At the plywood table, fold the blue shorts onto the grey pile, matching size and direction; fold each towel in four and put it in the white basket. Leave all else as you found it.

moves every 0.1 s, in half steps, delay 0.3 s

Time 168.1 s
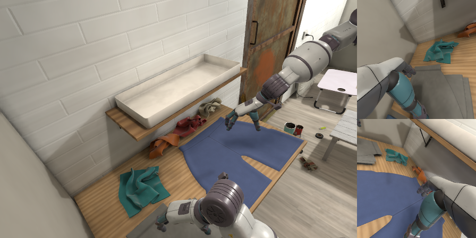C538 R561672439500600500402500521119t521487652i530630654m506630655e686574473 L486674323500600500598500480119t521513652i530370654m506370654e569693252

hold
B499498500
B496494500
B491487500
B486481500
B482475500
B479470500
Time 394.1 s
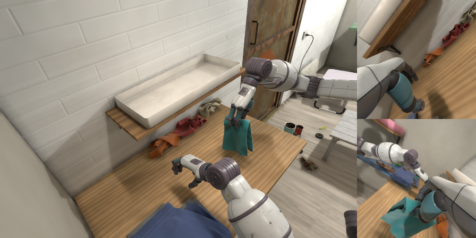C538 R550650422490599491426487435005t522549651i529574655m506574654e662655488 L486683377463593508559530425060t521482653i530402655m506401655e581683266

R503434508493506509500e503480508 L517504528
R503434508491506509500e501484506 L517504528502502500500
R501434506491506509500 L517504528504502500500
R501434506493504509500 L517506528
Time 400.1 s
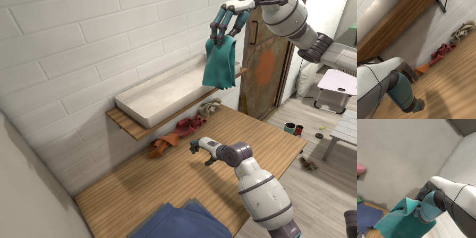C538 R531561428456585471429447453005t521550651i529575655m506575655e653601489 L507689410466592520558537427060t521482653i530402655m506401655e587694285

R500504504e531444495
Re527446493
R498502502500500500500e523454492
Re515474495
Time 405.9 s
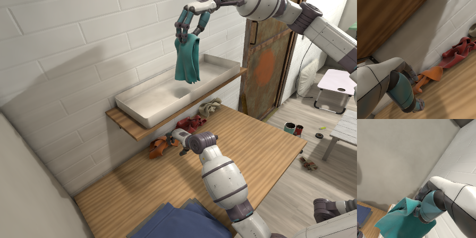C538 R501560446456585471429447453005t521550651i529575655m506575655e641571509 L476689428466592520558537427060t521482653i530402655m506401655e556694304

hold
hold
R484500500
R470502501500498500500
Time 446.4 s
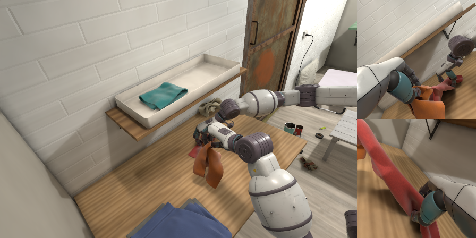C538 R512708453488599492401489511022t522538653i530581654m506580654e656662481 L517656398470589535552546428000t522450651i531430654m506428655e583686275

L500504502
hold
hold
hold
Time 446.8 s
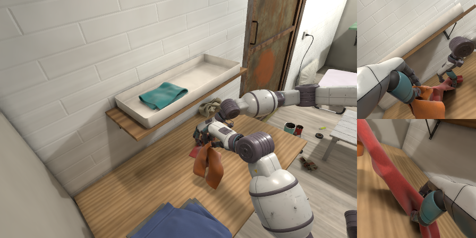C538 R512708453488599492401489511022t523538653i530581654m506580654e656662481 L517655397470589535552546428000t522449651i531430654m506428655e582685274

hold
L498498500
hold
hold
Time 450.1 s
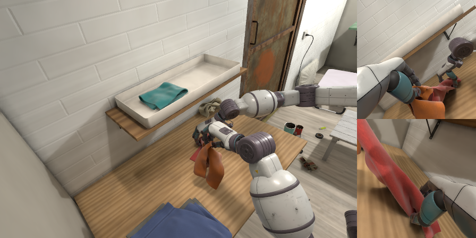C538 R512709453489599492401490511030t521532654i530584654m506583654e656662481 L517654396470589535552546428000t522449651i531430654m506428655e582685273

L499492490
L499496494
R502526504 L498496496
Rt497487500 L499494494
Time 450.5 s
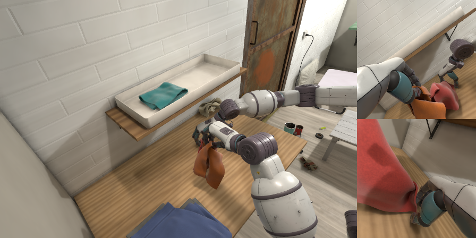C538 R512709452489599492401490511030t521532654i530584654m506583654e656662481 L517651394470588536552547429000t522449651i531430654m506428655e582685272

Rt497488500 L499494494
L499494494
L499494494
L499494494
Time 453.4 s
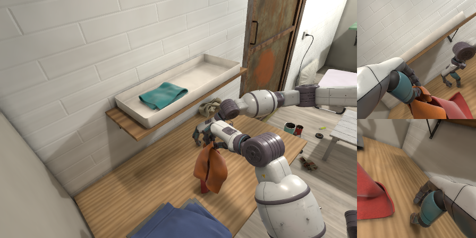C538 R512709453489599492401490511030t521532653i530584654m506583654e655662481 L518645387469588536552547429000t522449651i531430654m506428655e581682267

hold
hold
hold
R510512501503496508500t498490500i500501500m500501500 L494502499
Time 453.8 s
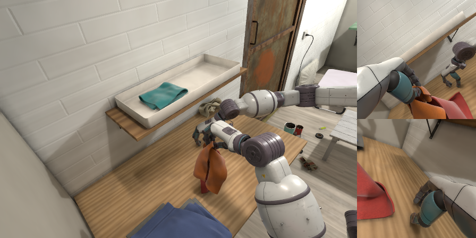C538 R512709453489599492401490511030t521532653i530584654m506583654e655662481 L518645387469588536552547429000t522449651i531430654m506428655e581682267

R516496498506492517500t498489500i500502500m500503500 L492502497500498502500
R518482498508490521500t498488500 L492502495
R519472494508488521500t499491500i500502500m500503500 L496500496498500502500
R518472486507482515500t501501500 L495500493498500502500
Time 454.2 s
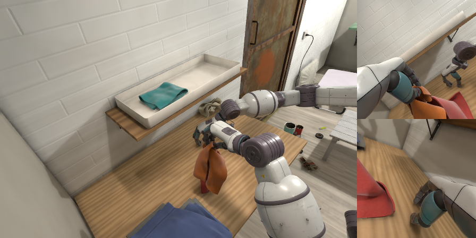C538 R513708453486599493401487510033t521531653i530584654m506584654e657663481 L517645386469588536552547429000t522449651i531430654m506428655e581682267

R517486476505476507500t502505500i500503500m500502500 L492502495
R513492471504472502500t502506500i500502500 L490504495498498502500
R513494471504472500500t501503500i500503500m500503500 L492504495
R515492473504472500500 L494502495
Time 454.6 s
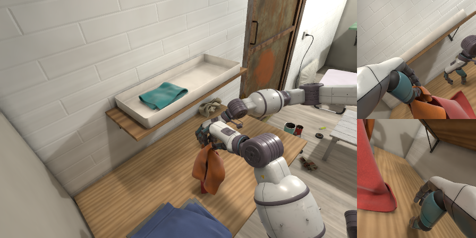C538 R516703451475597497403475498044t520522653i530586654m506587654e664664486 L516645386468588535552547429000t522449651i531430654m506428655e581681266

R517492474504472500500t500499500i500502500m500503500 L494502495500498502500
R515490471504472500500e499480508 L492502495
R515492471504472500500t500498500i500502500 L492502495
R513492471506472501500t500498500i500502500m500501500 L492502495498500502500
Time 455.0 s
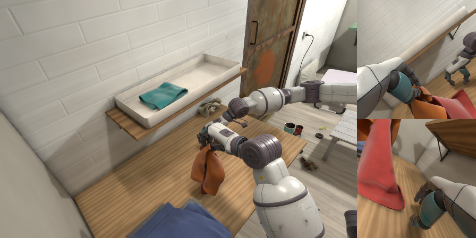C538 R519702445475597495406475478043t521526653i530590654m506590654e666661487 L514646385467588534552547429000t522449651i531430654m506428655e581681265

R513494469504472500500m500501500 L492504495
R508496467504472498500t500498500i500502500m500502500 L492502495500498502500
R504504466502472496500 L492502495500498502500
R500508464502472496500t500498500m500502500 L490502495498498504500
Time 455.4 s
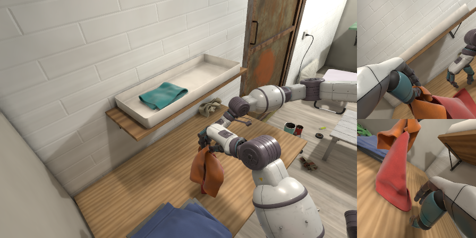C538 R522700438475597494414475456047t521524653i530592654m506592654e665658489 L513647383465588532552547429000t522449651i531430654m506428655e581681265

R498508466504474496500i500501500 L491504493
R498508464504474496500t500498500i500502500m500502500 L491504493498498502500
R500508464504474496500 L491504493498498502500
R500508464502472496500t500498500i500502500 L491502493498498504500
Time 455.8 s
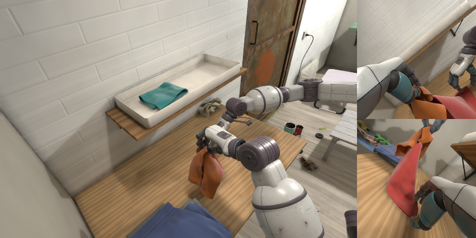C538 R523701431478597492422478441050t521523653i530593654m506594654e662658487 L511647382464588531552547429000t522449651i531430654m506428655e581681264

R500506466502474496500m500501500 L492502495
R498504478502484496500
L498502498
hold
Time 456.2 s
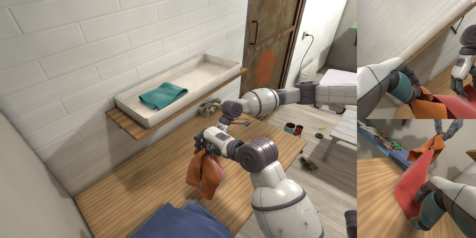C538 R523703424482598491435481426054t521521653i530595654m506595654e656659482 L509648381462588529552547429000t522449651i531430654m506428655e581680263

hold
hold
hold
L500498498
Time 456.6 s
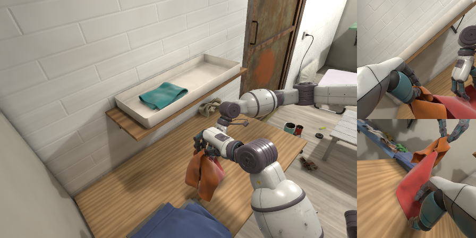C538 R523703422483598491438483423055t521521653i530596654m506596654e653659480 L508648381462588529552547429000t522449651i531430654m506428655e582680263

L502498498
L502498498
R500502500
hold
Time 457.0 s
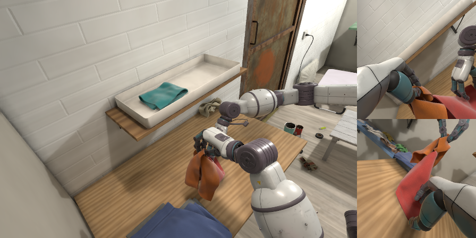C538 R523703422483598491438483423055t521520653i530596654m506596654e653659480 L508648380462588529552547429000t522449651i531430654m506428655e582680263

hold
hold
hold
hold
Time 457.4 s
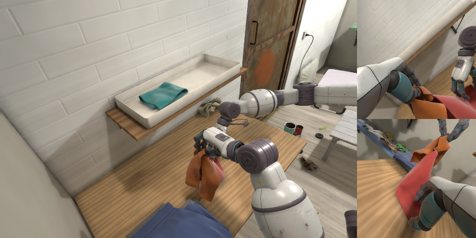C538 R523703422483598491438483423055t521520653i530596654m506596654e653659480 L509648380462588529552547429000t522449651i531430654m506428655e582680263

hold
hold
hold
R488504503504494496500e479490490
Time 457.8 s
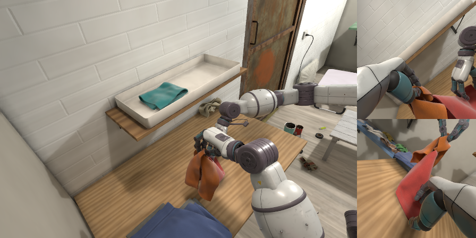C538 R523703422483598491438483423055t521520653i530596654m506596654e653659480 L509648380462588529552547429000t522449651i531430654m506428655e582680263

R478510502507490491500e458482478
R472512501507488489500
R474514501507488487500
R474512503509488489500
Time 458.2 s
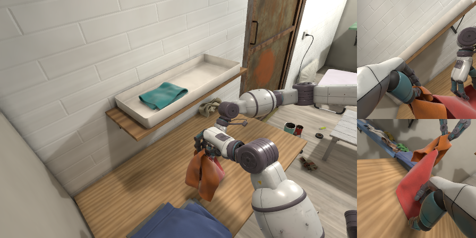C538 R522704422485599492440485421055t521520653i530596654m506596654e651659480 L509648380462588529552547429000t522449651i531430654m506428655e582680263

R476510501509490489500 L502498500
R486506501505494492500
hold
hold
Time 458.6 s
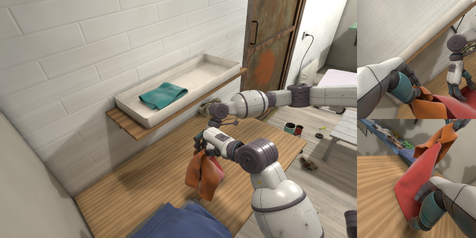C538 R516706423494600497446494416055t521520653i530596654m506596654e641655472 L509648380462588529553547429000t522449651i531430654m506428655e582680263

R500498502
hold
R500502500
R500506500
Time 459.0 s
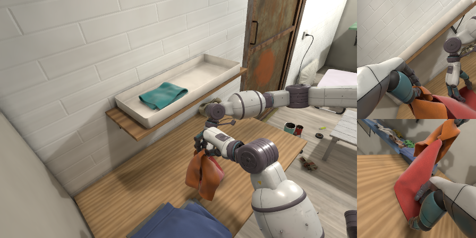C538 R515707423497600498448496415055t521520653i530596654m506596654e637654469 L509648380462588529552547429000t522449651i531430654m506428655e582680263

R500508500
R500508500
R500510500
R500510500
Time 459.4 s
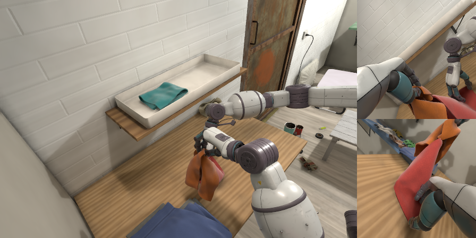C538 R515708423497600498447497415055t521520653i530596654m506596654e637654469 L509648380462588529552547429000t522449651i531430654m506428655e582680263

R500510500t501499500
R500512500
hold
hold
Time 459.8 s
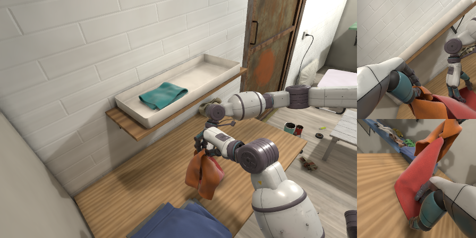C538 R515709423497600498447497415055t521521653i530596654m506596654e637655469 L509647380462588529552547429000t522449651i531430654m506428655e582680263

hold
hold
R500512500
Rt501499501
hold
Rm499500500
Ri499500500
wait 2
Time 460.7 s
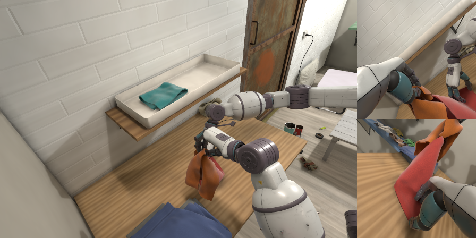C538 R515709423497600499447497415055t521521654i530596654m506596654e637655469 L509647380462588529552547429000t522449651i531430654m506428655e582680263

hold
R500512500500500500500m501500500
R500512498504500498500
R500512498504500496500t501498500i501499501
Rt501499500i501500501m500499500
R500512500t500501499i501500500
Rt500508499i500496499m500498500
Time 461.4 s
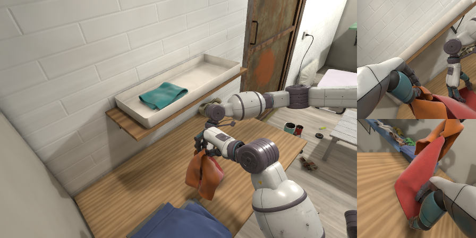C538 R515709423498600501447499415055t521521654i529596654m506596654e636654468 L509647380462588529552547429000t522449651i531430654m506428655e582680263

Rt501514498i500492498m500496499
Rt501516498i500490499m500495499
Rt502521496i500486498m500492499
R500510498t501514497i500490499
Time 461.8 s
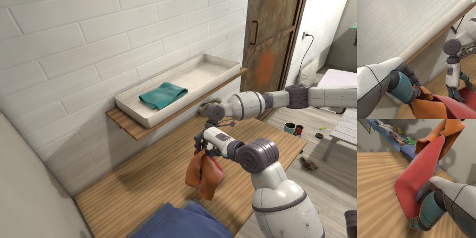C538 R515709423498600501447500415053t521521653i530595654m506595654e636654468 L509647380462588529552547429000t522449651i531430654m506428655e582680263

R500512498t500508499i500492499m500494500
Rt499499501i500498500m500496500
R500510502t499495502i500500501m500498501
R500512502t499494502i500502501m500499501
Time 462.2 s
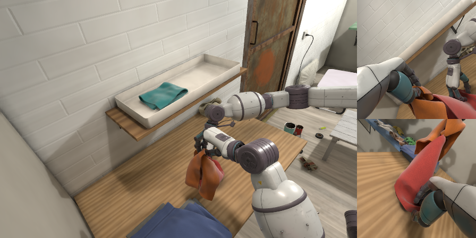C538 R515709422498600501447500415021t523543650i530582653m506588653e636654468 L509647380462588529552547429000t522449651i531430654m506428655e582680263

Rt499494502
Rt500492502i500505502m500502501
Rt500489502i500507502m500503501
R500514500t500489502i500508502m500504501
R498514500t500490501i500508501
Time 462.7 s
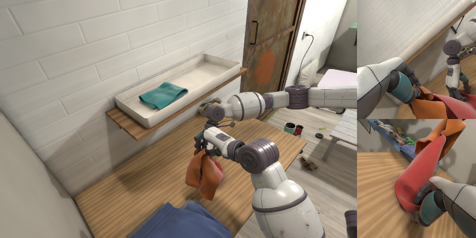C538 R515709422498600501447499415022t522540651i529580653m506584654e635654468 L509647380462587529552547429000t522449651i531430654m506428655e582680263

R498514500t500491501i501509501m500504501
Rt500492501i501508501
R500512502t500496501
Rt500502500i500501500m500501500
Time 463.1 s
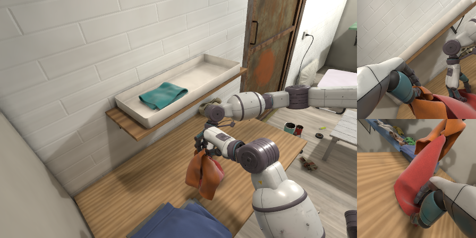C538 R515709422498600501447500415034t522531653i529584654m506587654e635654468 L509647380462587529552547429000t522449651i531430654m506428655e582680263

R500514500t500509499i500496500m500498500
Rt501516497i499491499m500495499
R500512500t502520496i499488498m500494499
R500512500t502522493i500485496m500492498
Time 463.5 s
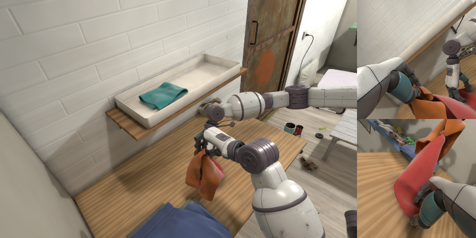C538 R515709422498600501447500415039t521528653i530588654m506588654e635654468 L509647380462588529552547429000t522449651i531430654m506428655e582680263

Rt501513496i500490498
R500510502i500494499m500495499
R500510502t500501500i500497500m500498500
Rt499499501i500499500m500499501
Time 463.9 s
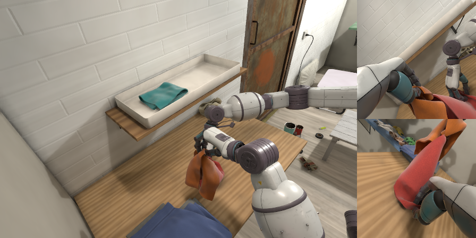C538 R514709421498600501447500415007t523550648i530575651m506581652e635654467 L509648380462588529552547429000t522449651i531430654m506428655e582680263

R500512502t499496502i500501501
Rt499496502m500500501
R500512500t499496502i500502501
Rt500502500i500499500m500498500
Rt500504499i500498500
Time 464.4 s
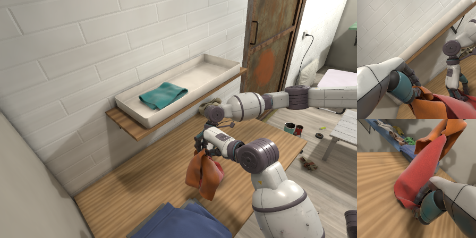C538 R514709421498600501447500415007t523549650i530574652m506578653e635654467 L509647380462588529552547429000t522449651i531430654m506428655e582680263

R498514500t501512496i500493498m500495499
R498512500t501514495i500491498m500495499
Rt502520492i500487496m500493498
R500512500t502522491i500487495m500493498
